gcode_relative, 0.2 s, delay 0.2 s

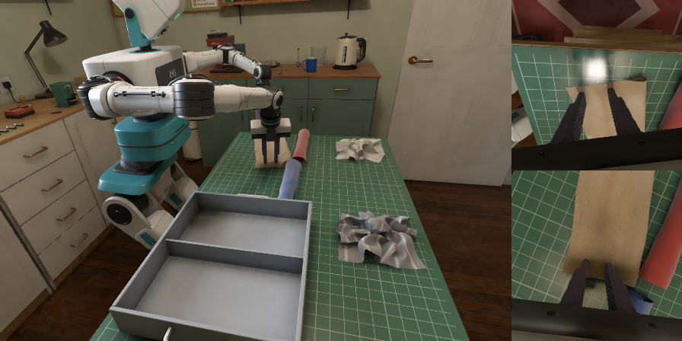R 467 6 25, -6 27 -96, 98 20 0, 28. L 413 238 26, 4 -27 -96, 99 14 0, 39. Base. Camera 589 -904 508, -17 85 -50, 98 17 -5

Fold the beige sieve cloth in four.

T1 G91 G1 X-0.3 Y0.5 Z0.9
T2 G91 G1 X0.1 Y-0.1 Z1.2
